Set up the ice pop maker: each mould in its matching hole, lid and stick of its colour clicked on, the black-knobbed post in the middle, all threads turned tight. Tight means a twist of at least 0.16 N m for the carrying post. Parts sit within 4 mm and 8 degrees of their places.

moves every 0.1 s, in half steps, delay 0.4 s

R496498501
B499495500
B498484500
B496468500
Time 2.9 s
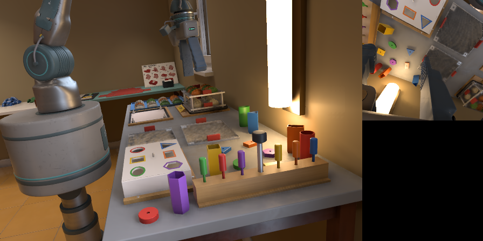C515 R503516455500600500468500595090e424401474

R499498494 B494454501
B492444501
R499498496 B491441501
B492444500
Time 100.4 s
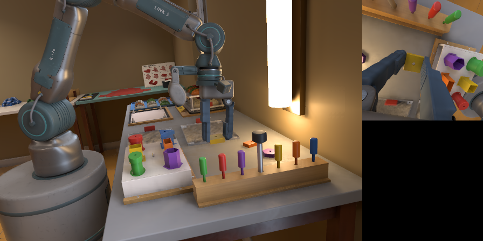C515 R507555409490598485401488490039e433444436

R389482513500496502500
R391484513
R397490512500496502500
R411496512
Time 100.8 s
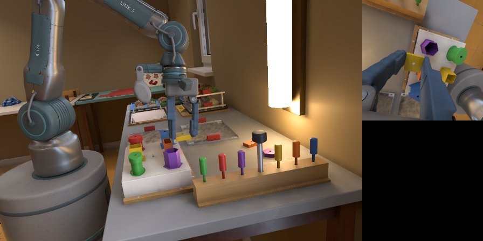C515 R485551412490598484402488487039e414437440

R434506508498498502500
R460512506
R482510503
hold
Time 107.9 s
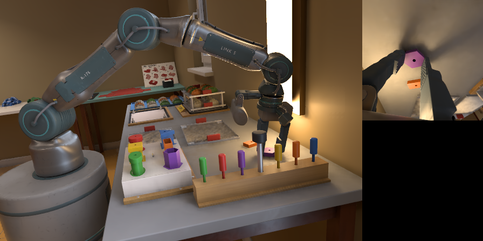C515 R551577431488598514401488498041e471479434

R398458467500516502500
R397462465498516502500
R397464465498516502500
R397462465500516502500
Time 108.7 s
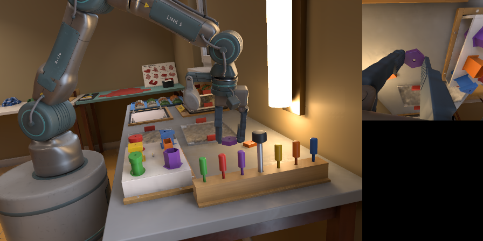C515 R517560419491598516402489516041e444452431

R404472466498516502500
R412480469500514502500
R436494478500508502500
R459506486
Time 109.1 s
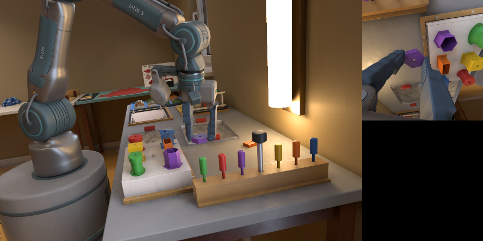C515 R496553411493598517404489526041e427442430

R483508495
hold
hold
hold
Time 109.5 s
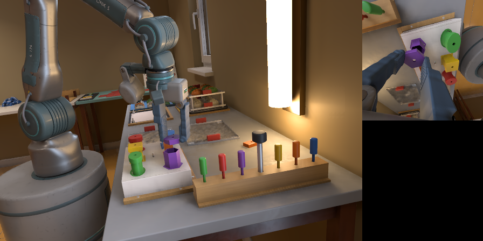C515 R481550406494598517407489534041e414437432

R496508501
R496518501
R496520501
R498516500
R498514500
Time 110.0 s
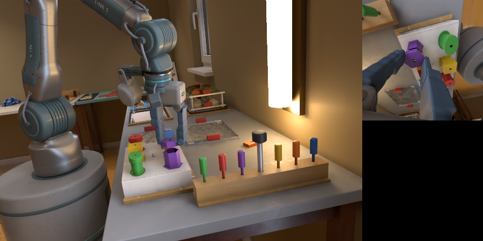C515 R480551405493598517407488534041e413437432

R498514502
R496516503
R496516503
R496514503
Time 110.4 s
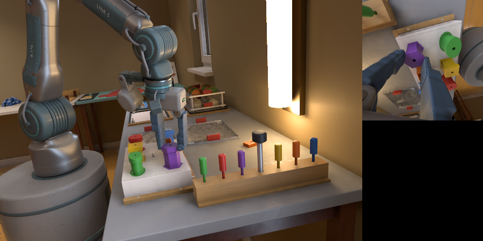C515 R480555405493598517407488534041e415438431

hold
hold
R496508503
R496504503500500500507
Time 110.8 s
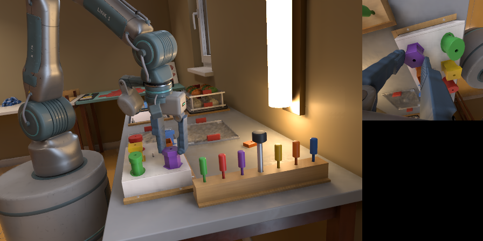C515 R480558405494598517407489534041e416438430

R496500501
R496498501500500500510
hold
R496494503
R494480503
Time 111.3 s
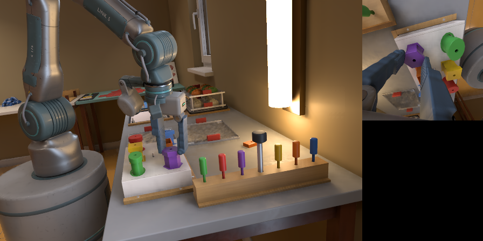C515 R480557405494598517407489534041e416438430

R497466505500500500492
R513456516500502500500
R535456531502504500500
R560476549504516499500
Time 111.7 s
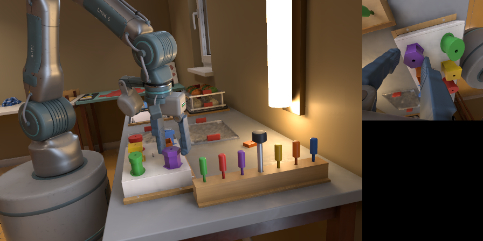C515 R479557405494598517407488534051e416438430

R576498561506530497500
R585514568506534497500
R588518571506532497500
R590520573506530497500
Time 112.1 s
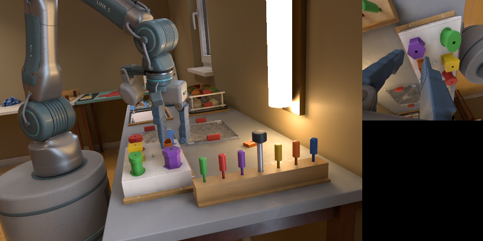C515 R482550408494598517407488535043e414437433

R592520573505530495500
R592520573505530495500
R590522571508530497500
R590522571508530497500
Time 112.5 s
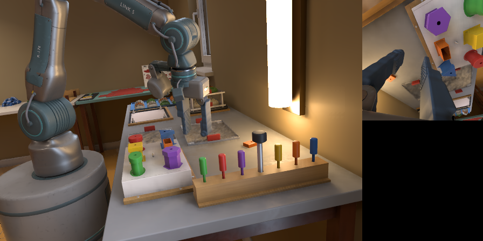C515 R499552421499598521416488553043e423440434

R592522571508530497500
R592522573508530497500
R590524571508532497500
R583526566506530497500
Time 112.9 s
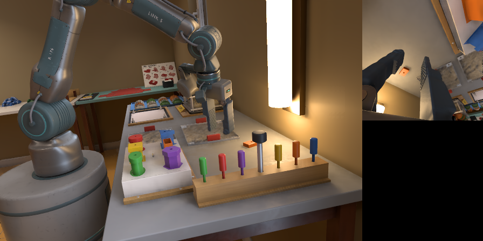C515 R518556435505597524429486569043e435446436

R571526556506526497500
R551528541504516497500
R532524523
R514514510502502498500
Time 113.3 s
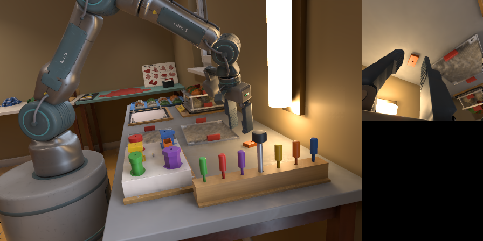C515 R537561450511596527445483582043e448453440

R503504504
hold
hold
R498510500
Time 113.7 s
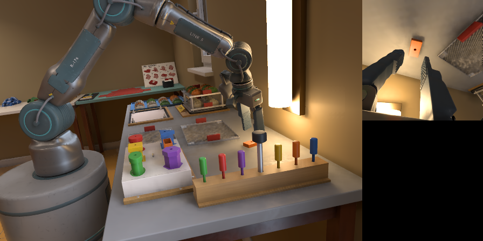C515 R549567459514595527455482588043e456460444

R498526500
R498538500
R500540500
R500532498
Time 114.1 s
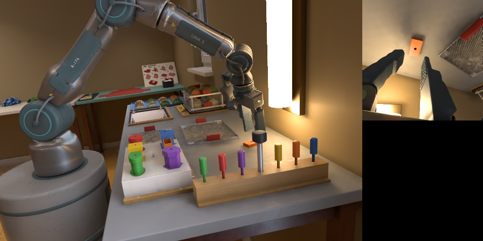C515 R549568459515595528455481588043e457461444

R498520498
R498508498
hold
hold
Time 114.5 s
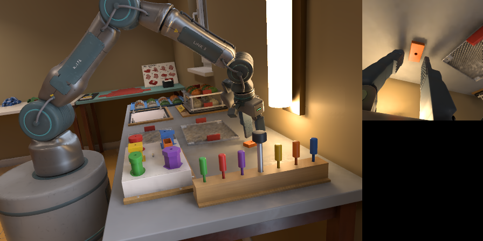C515 R550575459515595528455481588043e459463443

R496502501500500502460
R496502501500500502460
R496502501502500500460
R496502503502500500500
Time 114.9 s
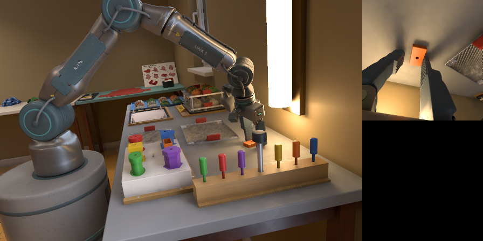C515 R550578458515595527455482588042e460464443

R498498502500500500472
hold
R496494501
R492480499
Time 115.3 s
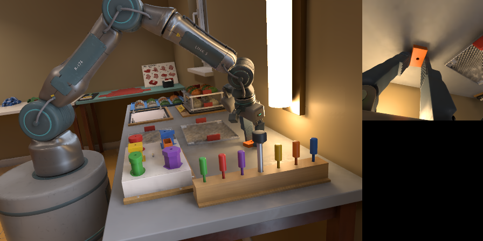C515 R550578458515595528455481587028e461465443

R485464496
R470456488500496500500
R456458480500488500500
R448464478500476500500
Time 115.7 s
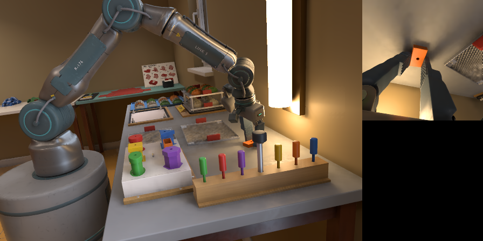C515 R550578458515595528455481587027e461465443

R444470478500466500500
R439472475500462500500
R433470470500460502500
R424470467500460502500
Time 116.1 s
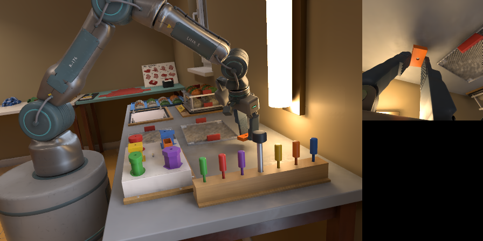C515 R543570455514595528451482585027e455459442

R418470464498460502500
R416470465498460500500
R417470462498460500500
R417470462500460502500
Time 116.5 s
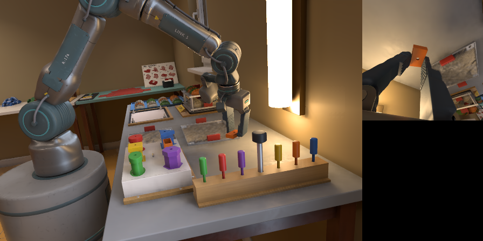C515 R531565450506595531430481568027e448454439

R417470462500460502500
R417470462498458502500
R416470465498458502500
R420472464498460502500
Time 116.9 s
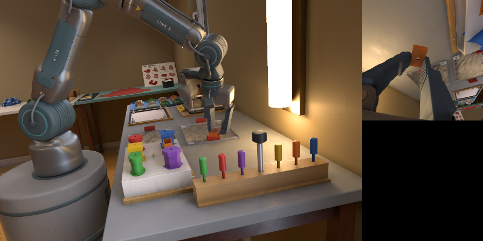C515 R514559442497595531413482546027e439447437

R424472465498460500500
R430476468498460500500
R435480472498462502500
R443486472498466502500
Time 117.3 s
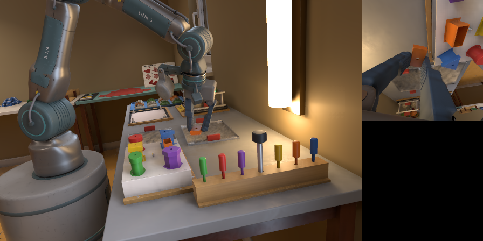C515 R498553434488595529404482520027e429443435

R450492475500474502500
R458502480500484500500
R468510487
R481508493
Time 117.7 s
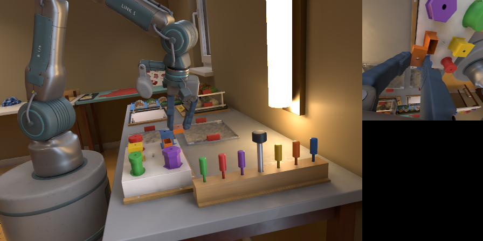C515 R484549428480595524402482493027e420439436

hold
hold
hold
R498508500498502498500
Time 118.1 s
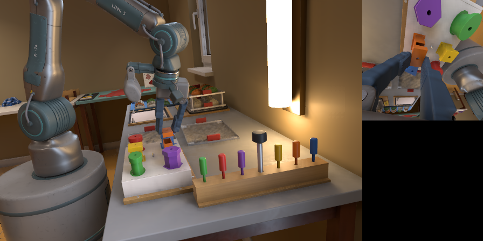C515 R477550424478595523403482484027e416438436

R498518500
R500522500
R500518500500500498500
R498516500
R496514501
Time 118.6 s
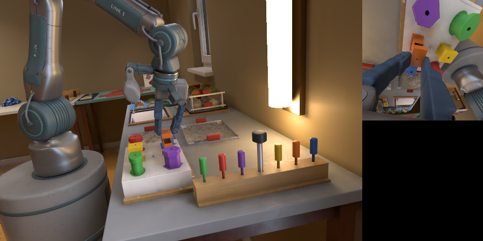C515 R477551424478595522403482484027e416438436

R496516503
R496516503
R496514503
hold
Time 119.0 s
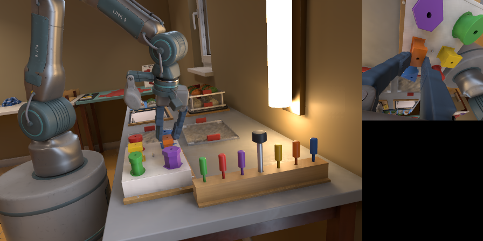C515 R477556424479595522403482485027e418438435

hold
R496508503
R496504503500500500507
R496500501
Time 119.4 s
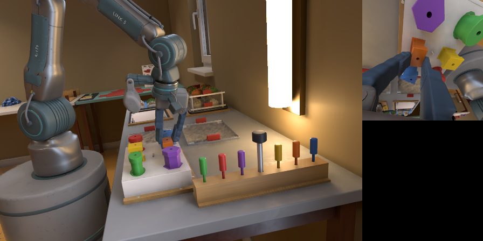C515 R477557424480596522403483485027e419439435

R496498501500500500510
hold
hold
hold
